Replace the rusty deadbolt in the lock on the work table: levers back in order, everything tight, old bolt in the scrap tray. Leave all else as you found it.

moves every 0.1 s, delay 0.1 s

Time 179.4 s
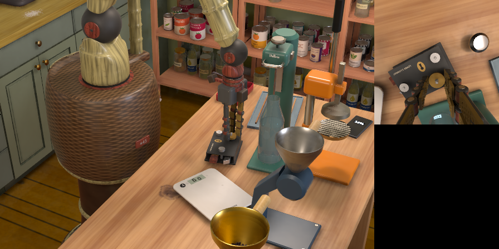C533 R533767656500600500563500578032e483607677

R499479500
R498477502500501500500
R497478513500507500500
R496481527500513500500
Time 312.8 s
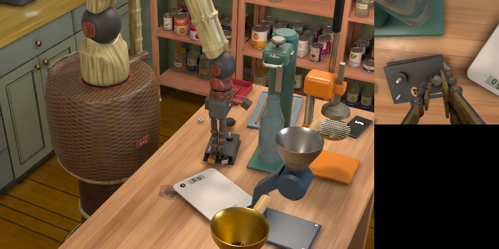C533 R523769640500600501464501407018e479609668

R499498500500500500500
hold
hold
hold
R499498500500500500511
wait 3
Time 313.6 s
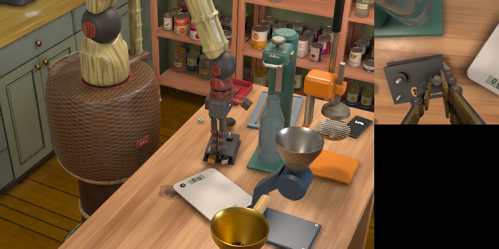C533 R524769640500600501464501407018e479609668

hold
hold
R498499500500498500500
R498499500500480500500
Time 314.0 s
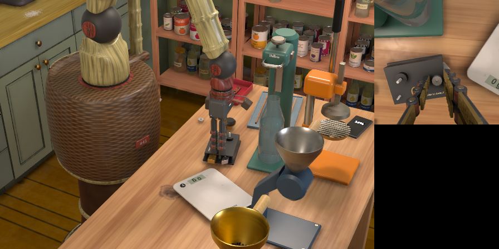C533 R524769640500600501465501406029e479609668

R498500500500458500500
R498500500500444500500
R498499500500441500500
R499498500500441500500
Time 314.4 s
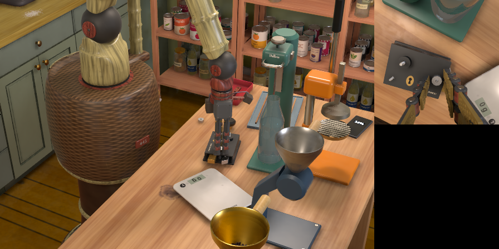C533 R523769639499600501532501405029e479609668

R499498500500441500500
R499498500500441500500
R498498500500440500500
R498498500500440500500
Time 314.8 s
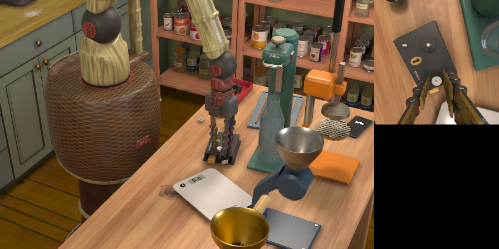C533 R523769639499600500592501460029e479609668

R499499500500441500500
R499499500500441500500
R499499500500441500500
R498498500499440500500
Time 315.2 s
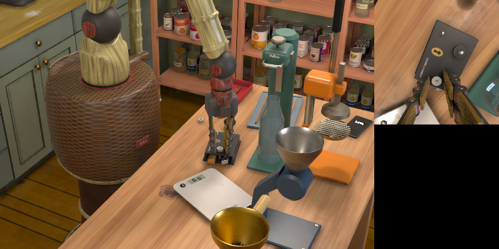C533 R523769640499600500591501541029e479609668

R498498500499440500500
R498498500500440500500
R499498500500441500500
R499498499500441500500
